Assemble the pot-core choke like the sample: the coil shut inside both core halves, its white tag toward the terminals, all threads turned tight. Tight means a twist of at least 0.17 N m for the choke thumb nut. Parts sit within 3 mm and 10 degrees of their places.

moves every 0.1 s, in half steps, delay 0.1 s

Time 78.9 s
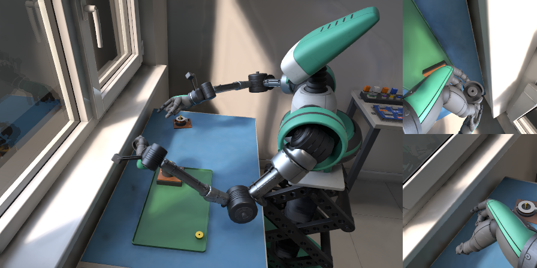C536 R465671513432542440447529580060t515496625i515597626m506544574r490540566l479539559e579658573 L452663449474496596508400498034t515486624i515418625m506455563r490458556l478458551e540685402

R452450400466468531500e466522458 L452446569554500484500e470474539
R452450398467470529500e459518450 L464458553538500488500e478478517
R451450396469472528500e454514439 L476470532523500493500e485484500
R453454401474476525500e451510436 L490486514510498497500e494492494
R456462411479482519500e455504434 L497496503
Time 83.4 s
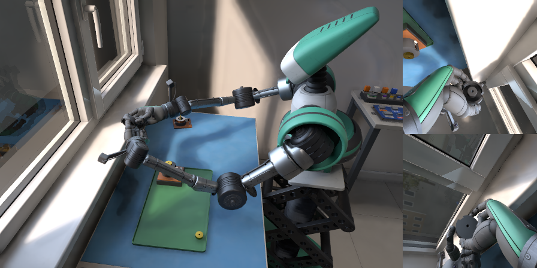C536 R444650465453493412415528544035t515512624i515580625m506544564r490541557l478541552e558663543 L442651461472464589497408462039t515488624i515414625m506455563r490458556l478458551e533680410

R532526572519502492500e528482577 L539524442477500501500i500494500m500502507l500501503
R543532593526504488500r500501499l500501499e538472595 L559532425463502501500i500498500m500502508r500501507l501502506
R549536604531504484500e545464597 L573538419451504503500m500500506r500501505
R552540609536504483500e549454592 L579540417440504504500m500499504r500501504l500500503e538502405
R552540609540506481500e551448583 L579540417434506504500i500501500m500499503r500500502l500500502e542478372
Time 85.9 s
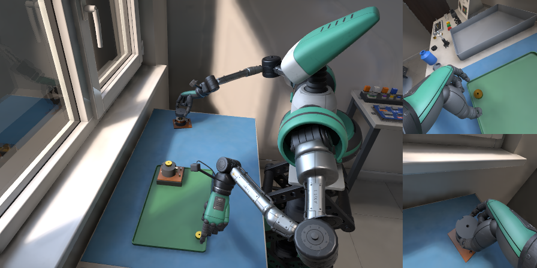C536 R484695557465589470434499575036t514512625i515580625m506545563r490543556l478542551e596642587 L510701389475597503509500600048t515496624i515410625m506457574r490460566l478461559e573652344

R498506501 L496510499t500496500i500505500
R500512500e498498501 L496512499t500496500i500505500
R501516502 L496514499t500496500i500505500e489488499
R501516502 L496516499i500505500e487486500
R502520499 L496516501t500496500i500505500e490492501
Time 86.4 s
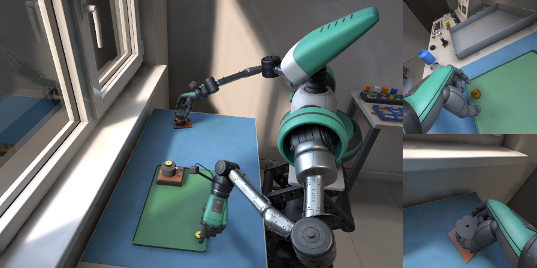C536 R484698557465589470435500576036t514512625i515580625m506545563r490543556l478542551e595642587 L509705389475597502510501600037t515489624i515419625m506457574r490460566l478461559e571650344

R502524499 L496516501i500505500e492500502
R500520500 L498512501t500497500i500505500
R500518500 L498512501t500496500i500505500
R500514500 L498506501t500496500i500505500
R500514500 L498504501t500496500i500505500
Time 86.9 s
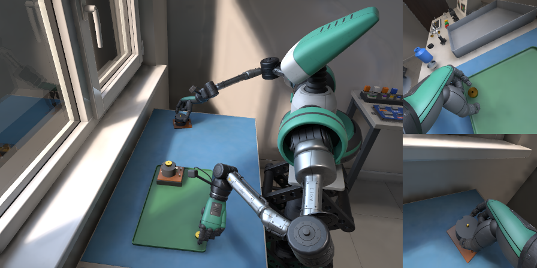C536 R484703557465589470435500576036t514512625i515580625m506545563r490543556l478542551e595644587 L508708389475597502509501600029t515485624i515426625m506457574r490460566l478461559e570649345

Lt500496500i500505500
Lt500495500i500505500
Lt500495500i500505500
Lt500495500i500505500
Lt500495500i500505500
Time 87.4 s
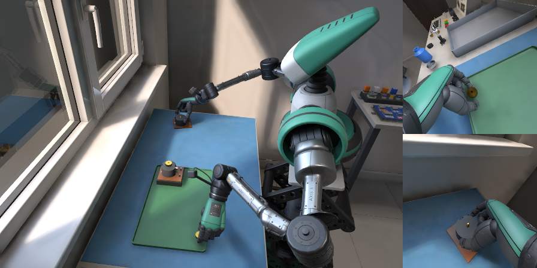C536 R484704557465589470435500576035t514512625i515580625m506545563r490543556l478542551e594644586 L508708389475597502510500600019t515478625i515433625m506457574r490460566l478461559e569649345

Lt500495500i500506500
Lt500495500i500506500
Lt500495500i501506500
Lt500496499i501504499
Lt501490497i502509496m500500498r500500498l501500498
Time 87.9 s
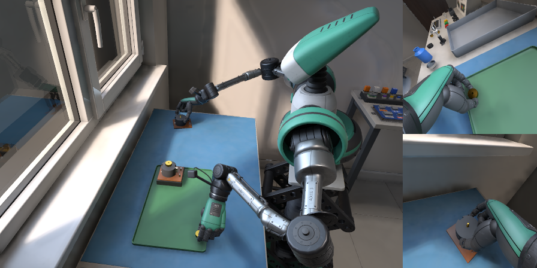C536 R484704557465589470435500576035t514512625i515580625m506545563r490543556l478542551e594644586 L508708389475597502510500600012t515474625i515438626m506457574r490460566l478461559e569649345

Lt501485495i502514494m500500497r500500497
Lt501485496i502514495m500500497l501500497
Rt500511499i501488499 L500496500t501485496m500500497r500500497
Rt500504500i500496500 L501486502m500500497r500500497l500500498
R500498500t500499500i500501500 L500476506m500500497l500500498e492490500
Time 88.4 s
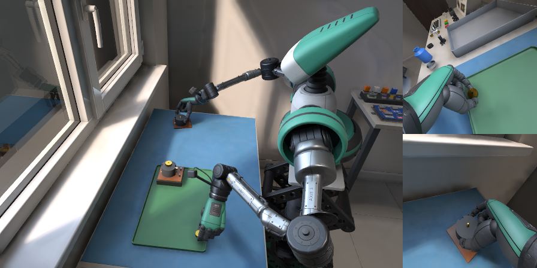C536 R484704557465589470435500576036t514512625i515580625m506545563r490543556l478542551e594644586 L508708389475597502510500600011t515473624i516439625m506456570r490460562l479461556e569649345

Rt500499500i500501500 L496476522500506500500m500500497r500500497l500499498e469468501
R500498500t500498500i500502500 L492480536500510500500e459480509
R500498500t500498500i500502500 L490484543500510500500m500500497r500499497l500499498e472528517
Rt500495500i500506500m500500502r500499501l500499501 L489486547500510500500e480560525
R502492501t500494500i500507500m500499505r500500503l501497503 L489490554500514500500m500500497l500499498e468540525
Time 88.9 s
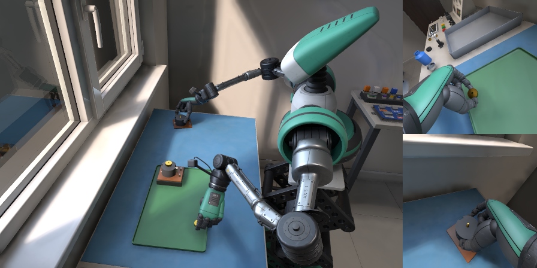C536 R484704557465589470435500576040t514509625i514583626m506545563r490543556l478542551e594644586 L506703397475597503515501599011t515473624i516439625m506456566r490459558l479459553e563648346

R505490503t501496500m500500506r500499504l501497504 L489490558500516500500r499499498e449506524
R506488505m500500506r501497504l500500504 L487488559500516500500e441484520
R506490505i501500500m500500506r500498506l500500503 L486488557502516499500m500499498r499499499l500499499e444478521
R506486506502492501500m500499505r500499505 L486488563502520499500e444482528
R509478510507480502500l501500502 L486486576500526500500r500498499e436486538
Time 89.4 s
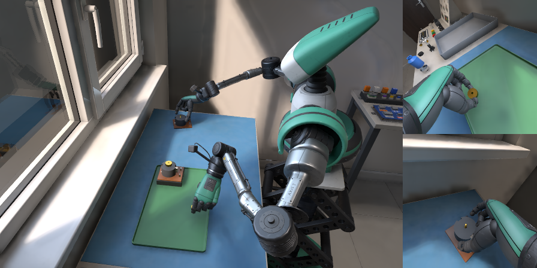C536 R485701558465589470433499574047t515504625i515589626m506544573r490540564l478540556e596643587 L503700413476597507531500595011t515473624i516439625m506455563r490458556l478458551e548651354

R510470514511468501500r500500502 L483484587500530500500e435492547
R511468515515456500500l501500502 L479484601500534500500e434504558
R512464517517444501500r500500501 L475484615502540501500e439516567
R512466517519436500500 L473484623502546501500e443520574
R512464517521434500500l500499501 L474482627500548500500e448516577
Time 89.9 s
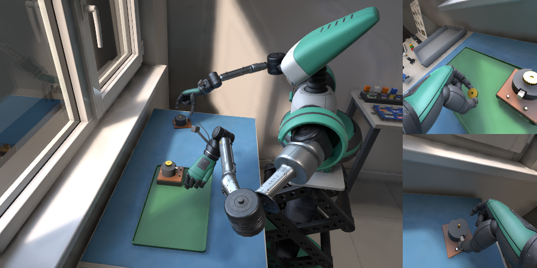C536 R488693562477593470409491540047t515504625i515589626m506543574r490540566l479540558e603637590 L497696440480597515560500580011t515473624i516439625m506455562r490457555l478458551e532653370

R511466515521432502500 L476482627501550502500e455510577
R509466516520432502500 L476484627502552501500e462504572
R510468514520432502500 L474486625502552501500e467500569
R510466512521432502500 L474484627502552501500e469496570
R512470513521432502500 L474486627502552501500e474494571
